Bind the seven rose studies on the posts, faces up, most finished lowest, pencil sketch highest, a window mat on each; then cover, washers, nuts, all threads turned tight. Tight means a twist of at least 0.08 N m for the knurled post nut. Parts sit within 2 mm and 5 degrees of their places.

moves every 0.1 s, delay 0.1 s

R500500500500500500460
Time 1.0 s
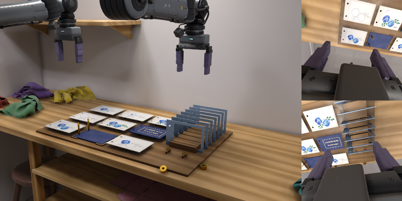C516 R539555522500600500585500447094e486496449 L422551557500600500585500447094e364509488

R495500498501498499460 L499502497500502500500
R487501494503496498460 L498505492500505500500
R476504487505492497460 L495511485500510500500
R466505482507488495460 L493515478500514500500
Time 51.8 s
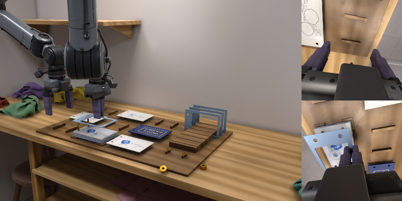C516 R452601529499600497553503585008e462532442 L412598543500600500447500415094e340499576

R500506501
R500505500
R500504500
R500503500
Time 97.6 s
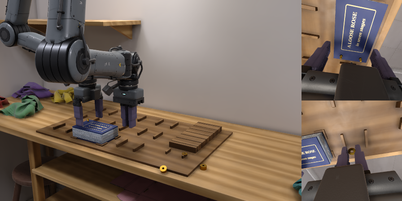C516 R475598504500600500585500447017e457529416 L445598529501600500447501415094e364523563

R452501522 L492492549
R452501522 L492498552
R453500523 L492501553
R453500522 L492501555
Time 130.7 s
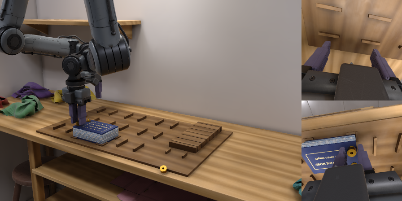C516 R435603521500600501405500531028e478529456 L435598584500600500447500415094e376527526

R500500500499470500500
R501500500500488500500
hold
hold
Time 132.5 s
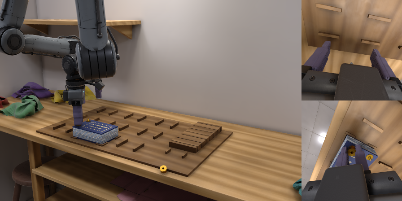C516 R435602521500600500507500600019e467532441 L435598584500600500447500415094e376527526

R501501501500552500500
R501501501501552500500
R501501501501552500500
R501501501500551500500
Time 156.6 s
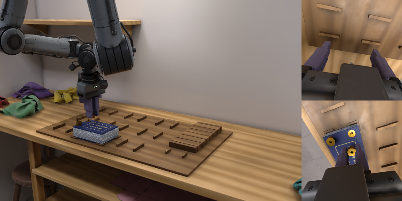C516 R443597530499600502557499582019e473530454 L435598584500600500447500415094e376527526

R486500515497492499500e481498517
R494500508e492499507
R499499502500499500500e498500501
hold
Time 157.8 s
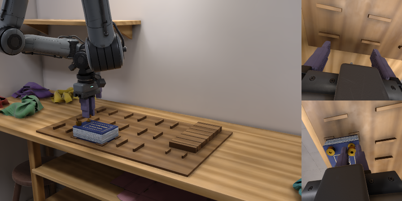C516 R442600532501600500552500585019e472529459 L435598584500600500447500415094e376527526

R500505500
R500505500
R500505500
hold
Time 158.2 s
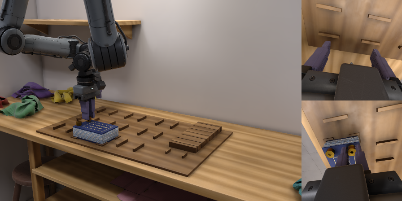C516 R442602532500600500552500585019e474529459 L435598584500600500447500415094e376527526

hold
R500501500500522500500
R500502500500543500500
R500502500501551500500
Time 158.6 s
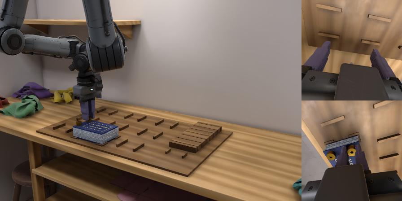C516 R442602532501600500576500565019e470530456 L435598584500600500447500415094e376527526

R501502500501551500500
R501502500500552500500
R501502500500552500500
R501502500500552500500
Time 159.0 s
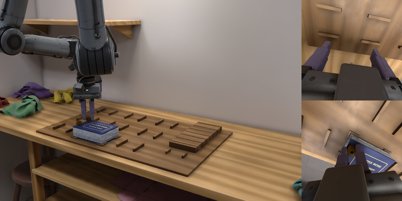C516 R442602532501600500600499493019e466532449 L435598584500600500447500415094e376527526

R501502500501551500500
R501502500501552500500
R501502500500552500500
R501502500500552500500
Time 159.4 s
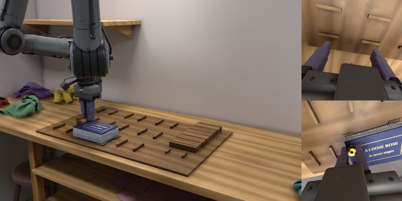C516 R442602532501600500558499419019e463532446 L435598584500600500447500415094e376527526

R501502500501552500500
R501502500501551500500
R501502500500551500500
R501502500500552501500
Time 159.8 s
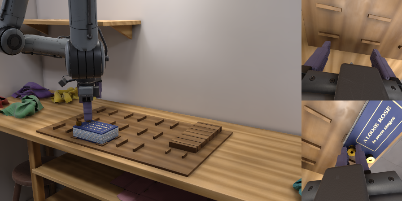C516 R442602532501600500495500400019e460532445 L435598584500600500447500415094e376527526

R501502500501552500500
R501502500500552500500e494499503
R501502500500552500500
R501502500500552500500
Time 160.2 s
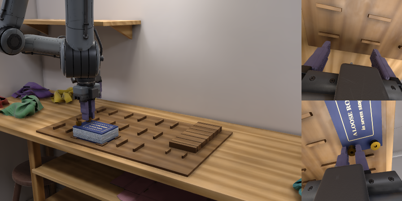C516 R442602532500600500426500433019e457532446 L435598584500600500447500415094e376527526

R501502500500551500500
R501502500500551500500
R501502500500548500510
R501502500500531499509
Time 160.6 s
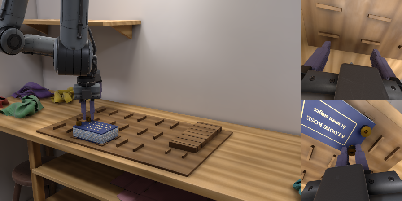C516 R442602532500600500400500502019e451531450 L435598584500600500447500415094e376527526

hold
hold
R499500500500497501500
R499500500500479501500
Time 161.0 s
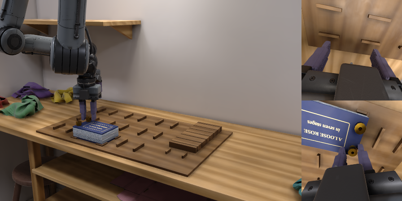C516 R442602532500600500400500505028e450530450 L435598584500600500447500415094e376527526

R500500500500459500500
R501500500500450500500
R500500500500449500500
R499500500500449500500
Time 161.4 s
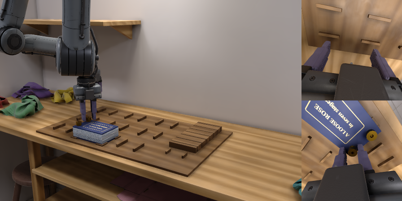C516 R442603532501600500424500436028e455531447 L435598584500600500447500415094e376527526

R500500500500449501500
R501500500500450501500
R500500500500450500500
R500500500500449500500
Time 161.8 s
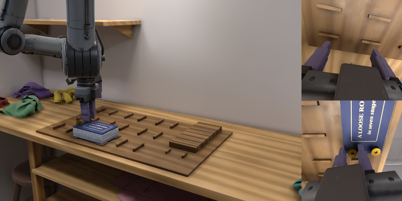C516 R442602532501600500492500400028e460532445 L435598584500600500447500415094e376527526

R500500500500449501500
R500500500500450501500
R500500500500450500500
R500500500499449500500
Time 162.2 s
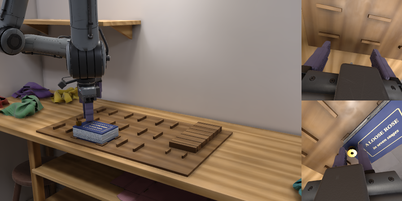C516 R442602532501600500556500417028e463532445 L435598584500600500447500415094e376527526

R500500500499449500500e508500508
R500500501500450500500
R501500500500450500500
R500500500499449501500
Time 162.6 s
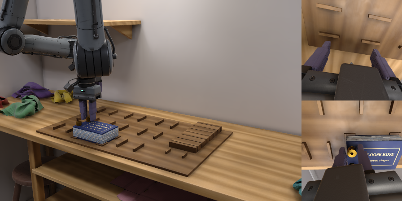C516 R442602532501600501598499481028e466532448 L435598584500600500447500415094e376527525

R500500500499449501500
R500500500499450500500
R500500500500450500500e513495518
R499500500500449500500
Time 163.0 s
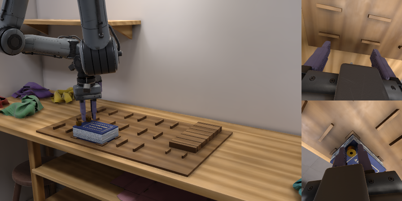C516 R442602532500600500577499564028e471530455 L435598584500600500447500415094e376527526

R500500501500449500500
R500500500499450500500
R500500500499450500500
R500500500499449500500
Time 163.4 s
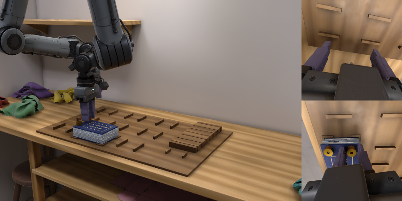C516 R442603532501600500510500600028e479527464 L435598584500600500447500415094e376527526

R500500500499449500500
R500500500499450500500
R500500500500453500483
R500500500500470501500
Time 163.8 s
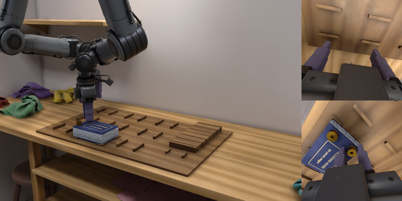C516 R442603532501600500446500584028e487521473 L435598584500600500447500415094e376527526

R500500500499489501500
hold
R500500500500500500500
R500500500
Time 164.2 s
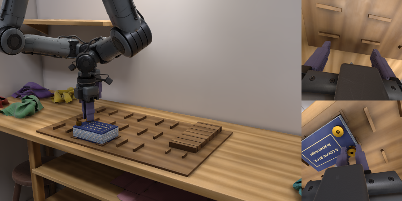C516 R442602532500600499438501578019e488520474 L435598584500600500447500415094e376527526

hold
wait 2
R500500500501522500500
R500500501501544500500
R500500501500551500500
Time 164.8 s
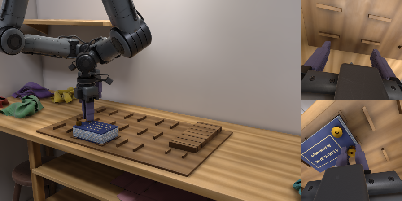C516 R442603532500600500457500591019e485523470 L435598584500600500447500415094e376527526

R500500501500551500500
R500500501501551500500
R500500501501551500500
R500500501500551500500
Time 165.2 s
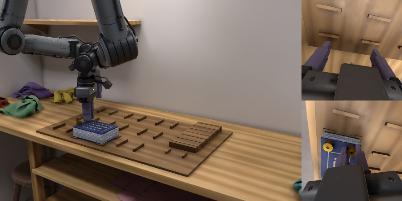C516 R442603532500600500543500590019e476528461 L435598584500600500447500415094e376527526

R500500502500551500500
R500500502501551500500
R501500502501551500500
R501500502501551500500
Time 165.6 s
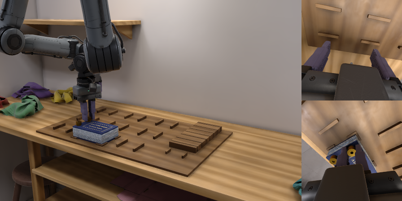C516 R442603532500600500590500543019e469531453 L435598584500600500447500415094e376527526

R501500502500551499500
R501500502501551500500
R502500501501551500500
R502500501501550499500
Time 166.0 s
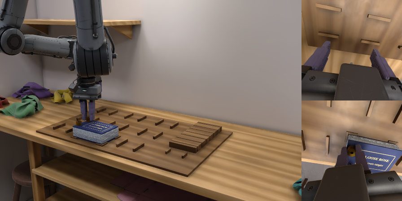C516 R442603532500600499590500457019e464532447 L435598584500600500447500415094e376527526

R502500501501551499500
R502500501501551500500
R502500501500551500500
R502501501500551499500
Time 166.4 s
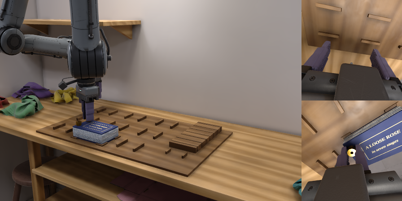C516 R442603532500600500542500409019e461532445 L435598584500600500447500415094e376527526

R502501501501550499500
R502501500501551499500
R502501500500551499500
R502501500500551500500
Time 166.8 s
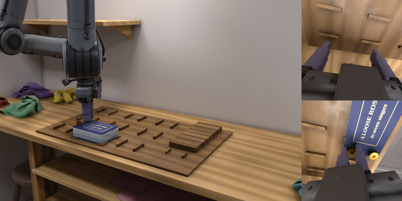C516 R442603532500600500457500410019e458532446 L435598584500600500447500415094e376527526

R502501500501551500500e493499503
R502501500500551499500
R501501500500551500500
R501501500500551500500
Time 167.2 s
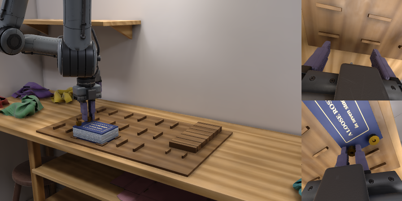C516 R442603532500600500406500467019e453531448 L435598584500600500447500415094e376527526

R501501500500547499510
R501501499500529499509
hold
R500500500
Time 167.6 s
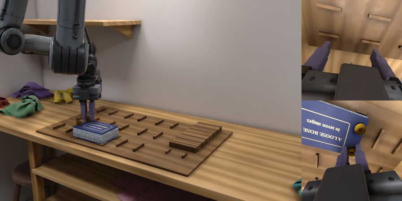C516 R443603532501600500401501512029e449530450 L435598584500600500447500415094e376527526

R499499501500496500500
R499500501500478500500
R500500500500458500500e515503490
R501500499500450500500
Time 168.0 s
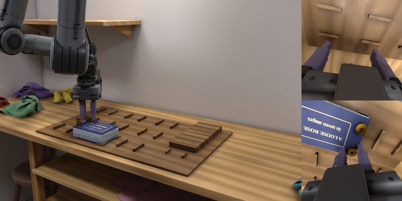C516 R442603532501600500402501479028e453531448 L435598584500600500447500415094e376527526

R501500500500449501500
R500500501500449501500
R500499501500449500500
R500499500500449500500
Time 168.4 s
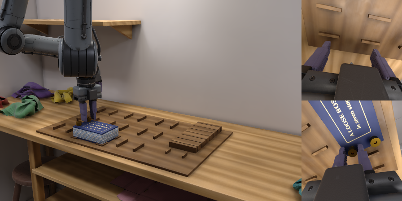C516 R442603532501600500438500422028e458532446 L435598584500600500447500415094e376527526

R500500500500449501500
R500500500500450501500
R500500500500450500500
R500500500499449500500
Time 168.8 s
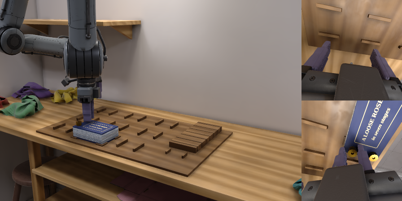C516 R442603532500600500520500402028e461532445 L435598584500600500447500415094e376527526

R500500500499449500500
R500500500500450500500
R500500500500450500500
R500500500499449500500
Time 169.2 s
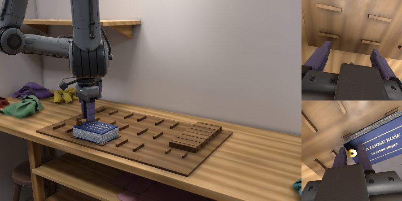C516 R442603532501600500578499437028e464532446 L435598584500600500447500415094e376527526

R500500501499449501500e507499511
R500500500500450501500
R501499500500450500500
R499500500499449500500
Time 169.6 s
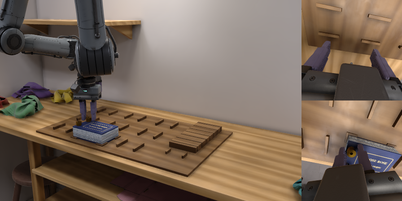C516 R443603532501600500598499520028e468531451 L435598584500600500447500415094e376527526

R499500501499449500500
R500500501500450500500
R500500500500450500500e517493521
R500500500499449500500
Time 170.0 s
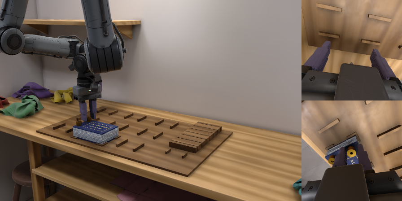C516 R442603532501600501563499578028e475529459 L435598584500600500447500415094e376527526

R500499501499449500500
R500499500499450500500
R500500500499450500500
R500500500499449501500
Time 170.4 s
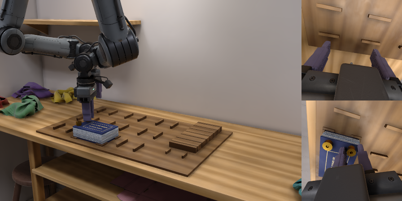C516 R442602532501600500490500599028e483524469 L435598584500600500447500415094e376527526

R500500500500453501483
R500500500500470500500
R500500500500489500500
hold
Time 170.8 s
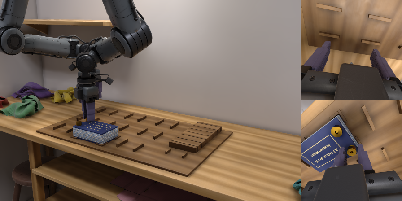C516 R442602532500600500438500578027e488520474 L435598584500600500447500415094e376527526

R500500499500500500500
hold
hold
R500500500
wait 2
R500500500500522500500
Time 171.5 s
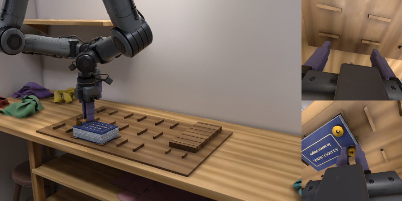C516 R442602532500600500438500578019e489520474 L435598584500600500447500415094e376527526

R500500500500544500500
R500500500500551500500
R500500501500551500500
R500500501500551500500
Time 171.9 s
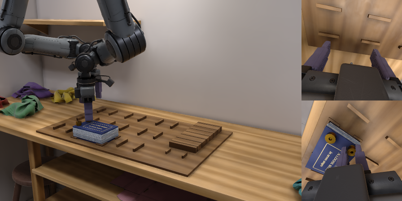C516 R442603532500600500495500600019e481525466 L435598584500600500447500415094e376527526

R500500501501552500500
R500500501501552500500
R500500502500551500500
R500500502500551500500
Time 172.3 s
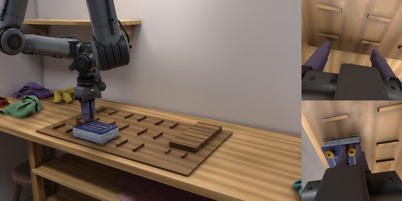C516 R442603532500600499574500567019e472530457 L435598584500600500447500415094e376527526

R500500502501551500500
R501500502501551500500
R501500502501551500500
R501500502501551499500
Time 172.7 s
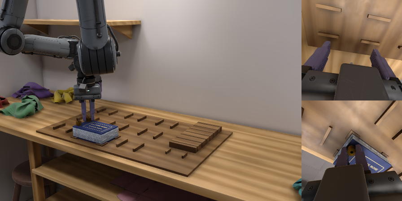C516 R442603532500600499600500495019e466531450 L435598584500600500447500415094e376527526

R501500502501551499500
R502500502501551499500
R502501502501550499500
R502501502501550499500
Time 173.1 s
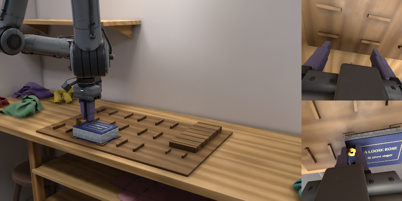C516 R442603532500600499567499426019e463532446 L435598584500600500447500415094e376527526

R502501501501551499500
R502501501501551499500
R503501501501551499500
R503500501501551500500
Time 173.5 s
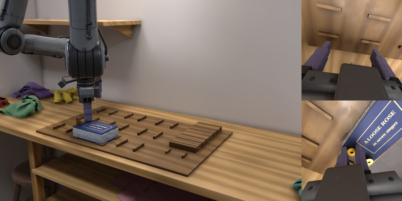C516 R442603532500600500495500400019e460532445 L435598584500600500447500415094e376527526

R503501501501551500500
R503501501500551499500e495500503
R503501500500550499500
R502501500500550499500
